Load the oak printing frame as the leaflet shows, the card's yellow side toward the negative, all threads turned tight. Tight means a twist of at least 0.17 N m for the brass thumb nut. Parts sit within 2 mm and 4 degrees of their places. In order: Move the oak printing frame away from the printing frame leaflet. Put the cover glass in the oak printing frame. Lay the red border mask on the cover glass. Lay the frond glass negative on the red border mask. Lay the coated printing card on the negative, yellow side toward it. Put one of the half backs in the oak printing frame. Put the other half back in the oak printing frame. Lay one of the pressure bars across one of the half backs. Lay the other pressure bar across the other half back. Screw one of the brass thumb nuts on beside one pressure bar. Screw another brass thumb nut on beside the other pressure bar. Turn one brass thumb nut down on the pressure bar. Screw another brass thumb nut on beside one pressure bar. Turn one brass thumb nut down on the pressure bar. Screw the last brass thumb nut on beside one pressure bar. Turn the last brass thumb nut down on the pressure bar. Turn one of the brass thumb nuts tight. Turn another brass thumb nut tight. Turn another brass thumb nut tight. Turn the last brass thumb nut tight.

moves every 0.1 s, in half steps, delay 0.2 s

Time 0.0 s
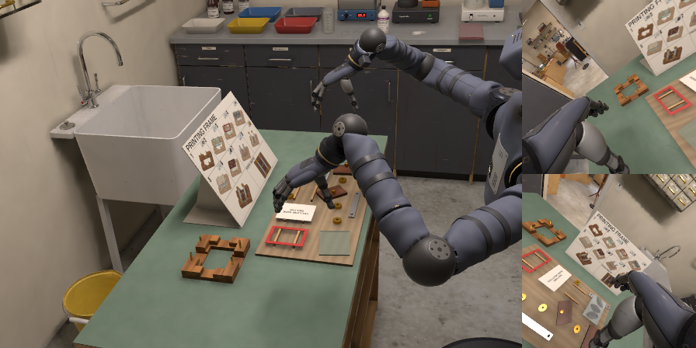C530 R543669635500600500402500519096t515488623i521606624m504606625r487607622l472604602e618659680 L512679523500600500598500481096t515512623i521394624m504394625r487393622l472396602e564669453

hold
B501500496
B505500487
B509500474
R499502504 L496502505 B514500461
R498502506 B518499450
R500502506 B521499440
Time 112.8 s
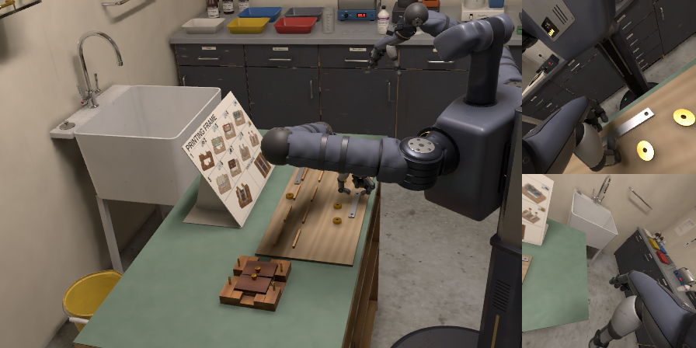C530 R592669707500600500434500576096t515488623i521606624m504606625r487607622l472604602e679659696 L554733614501600499404501528017t518475606i517430608m506456574r490460566l478461559e500658558

L502532501500502500500
L500526500
L501520498
L501514498
L500508500
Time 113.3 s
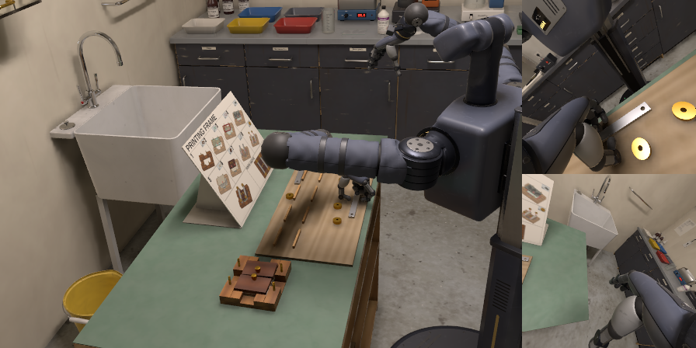C530 R592669707500600500434500576096t515488623i521606624m504606625r487607622l472604602e679659696 L554740614501600499404501528017t518475606i517430608m506456574r490460566l478461559e500662560

hold
Lt499501500
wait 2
Lt500495500i500505500
L498500499
hold
Li501504500
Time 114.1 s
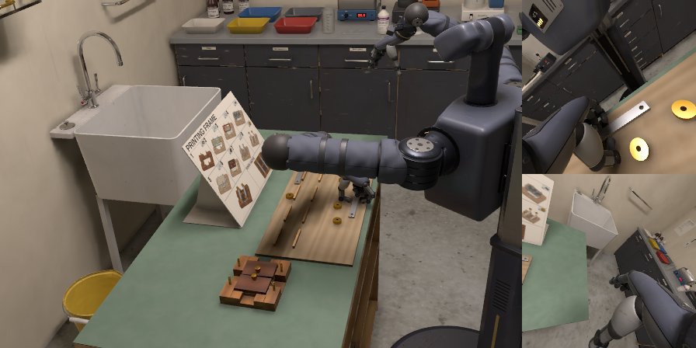C530 R592669707500600500434500576096t515488623i521606624m504606625r487607622l472604602e679659696 L555741614501600499404501528016t517475606i517432607m506456574r490460566l478461559e500663560

Lt500499500i500504500
Lt500498500i500504500
Lt500497500i500504500
Lt500496500i500502500
Lt501498499i501502499
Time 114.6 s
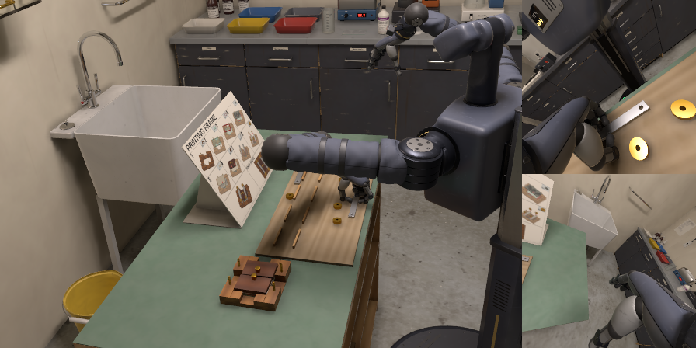C530 R592669707500600500434500576096t515488623i521606624m504606625r487607622l472604602e679659696 L554741614501600499404501528007t517469606i518439608m506456574r490460566l478461559e499663560

Lt501495497i501505497m500500497r500500497l501500498
Lt501492496i501509496
Lt501493497i501508496m500500497r500500497l501500497
Lt501491497i502510496m500500497r500500497
Lt501491496m500500497r500500497l501500498
Lm500500497r500500497l500500498
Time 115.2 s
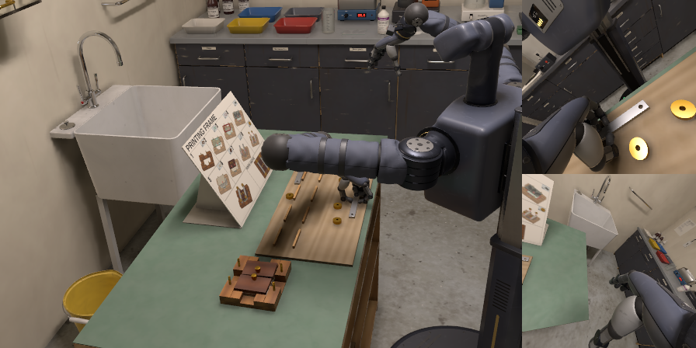C530 R592669707500600500434500576096t515488623i521606624m504606625r487607622l472604602e679659696 L554741614501600499404501528006t518468606i518439607m506456570r490460563l479461557e499663560

L500500500
L500488500m500500497r500499497l500500498e499488496
L500476500e500482494
L500468500m500500497r500499498l500499498e501482496
L502466501e500484494
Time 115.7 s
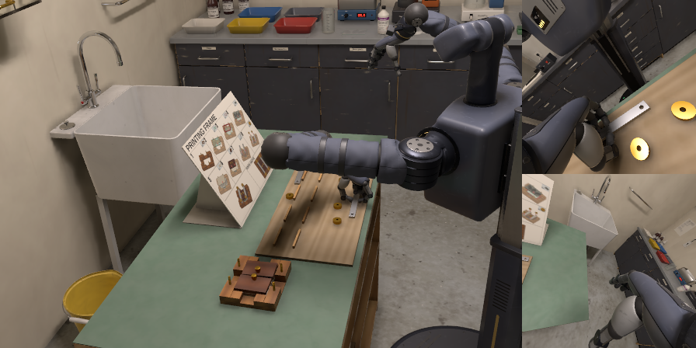C530 R592669707500600500434500576096t515488623i521606624m504606625r487607622l472604602e679659696 L554739614501600499404501528005t518468606i518439608m506456566r490460558l479460553e499662560

L500466500500498500500e499484489
L497468497m500499499r499499499l500499499e499484487
L492470492500496500500e498484479
L484472483500490500500e496488463
L465480463498480499500r500498499e492494431
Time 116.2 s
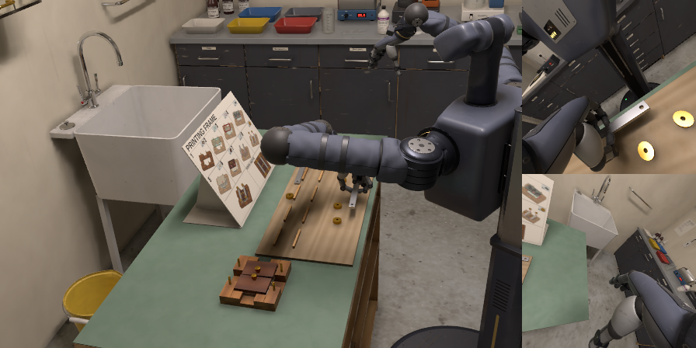C530 R592669707500600500434500576096t515488623i521606624m504606625r487607622l472604602e679659696 L554730613501600500404501527006t518468606i518439608m506456563r490458557l478459552e499658558

L443486445499468498500e494498395
L427494428499458498500e501508363
L417498417498452499500e514518352
L414500414498452499500e528524348
L416500414496452499500
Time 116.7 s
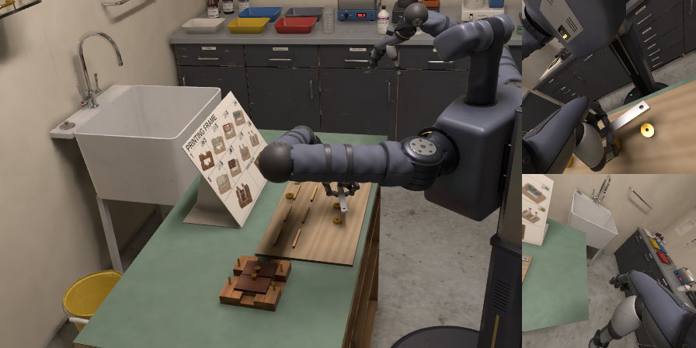C530 R592669707500600500434500576096t515488623i521606624m504606625r487607622l472604602e679660696 L540726600502600499400502500006t518468606i518439608m506455563r490457556l478459551e498657535

L416500416496450499500
L414500416496450501500
L414500414496452501500
L414500414496452499500
L414498416498450499500e560538434
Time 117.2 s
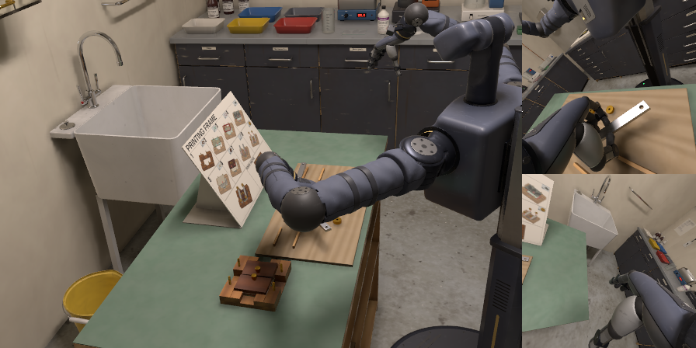C530 R592669707500600500434500576096t515488623i521606624m504606625r487607622l472604602e679659696 L517726577504600499411503454006t518468606i518439608m506455563r490457556l478459551e510666498

L414498416498450501500e555536445
L414500416496452501500e544528461
L414500416496452499500e535522472
L414498420496452499500
L422500424496456501500
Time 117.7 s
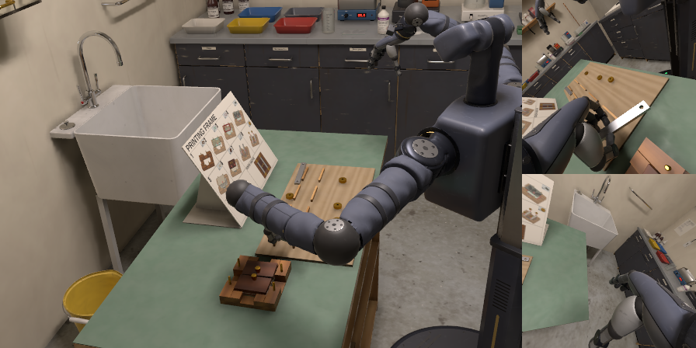C530 R592669707500600500434500576096t515488623i521606624m504606625r487607622l472604602e679659696 L494726554506600499441503419006t518468606i518439608m506455563r490457556l478459551e525675480

L440502441498466501500
L459506461498478501500
L478508483498488501500
L491506495
L498504499
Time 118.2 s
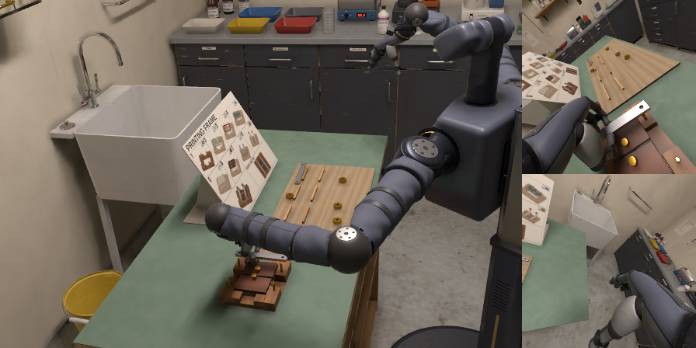C530 R592669707500600500434500576096t515488623i521606624m504606625r487607622l472604602e679659696 L478727538506600500469502405006t518468606i518439608m506455563r490457556l478459551e530677476

hold
hold
hold
hold
L504498499502502509500
L509500498505504518500
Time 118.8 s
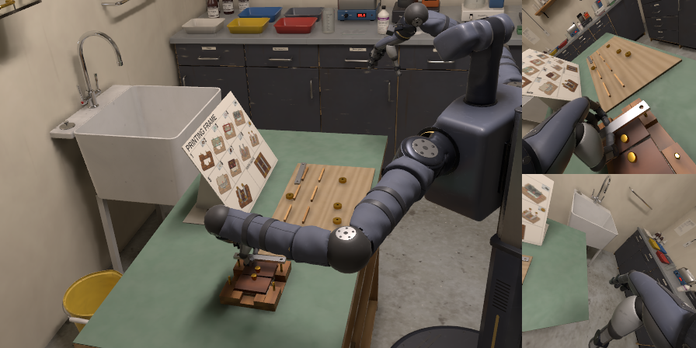C530 R592669707500600500434500576096t515488623i521606624m504606625r487607622l472604602e679659696 L477728538506600499470501405006t518468606i518439608m506455563r490457556l478459551e530677476

L509502498505504518500
L504500499504502514500
L500500500502500509500
hold
hold
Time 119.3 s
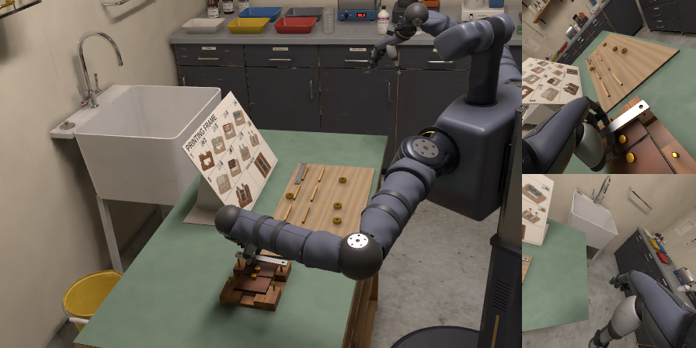C530 R592669707500600500434500576096t515488623i521606624m504606625r487607622l472604602e679659696 L478729538493600503468501405006t518468606i518439608m506455563r490457556l478459551e535679473

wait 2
L496500501502496499500
L491500502503494497500e495508505
L493504502
L498508501
L500510500
